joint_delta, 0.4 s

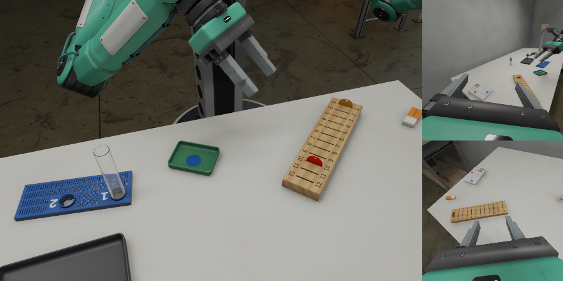R joints 31 36 -19 126 -128 86 9, 576 -188 171, 58 44 -68, 60 -80 0, 60. L joints 17 37 3 115 90 -55 130, 608 260 242, 62 -78 -10, -77 -58 -27, 110. Torso joints 585. Camera 998 -418 485, -68 22 -69, 35 94 -4

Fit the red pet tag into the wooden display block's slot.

done
